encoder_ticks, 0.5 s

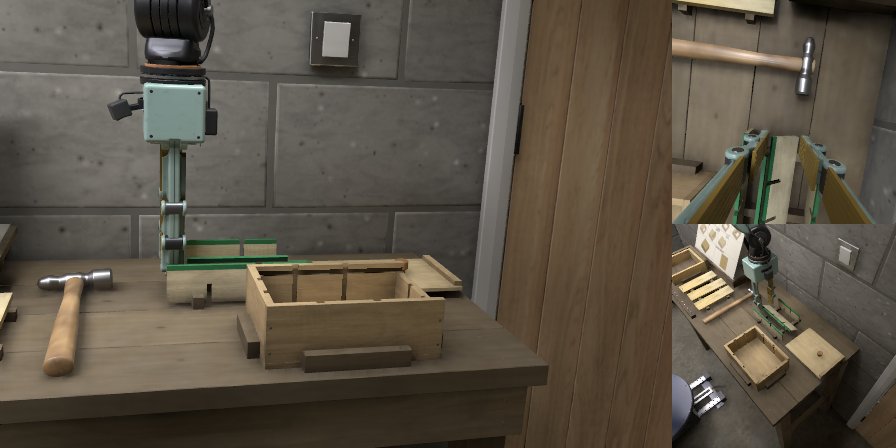R joints 21 46 101 0 33 -111, 766 -279 66, -1 0 -100, 100 0 -1, 52. Torso joints 148. Camera -332 -217 389, 93 -26 -25, -26 -97 6
2284,2570,3202,2050,2426,788,52,148

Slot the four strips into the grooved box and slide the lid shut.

2281,2583,3191,2050,2421,791,52,148
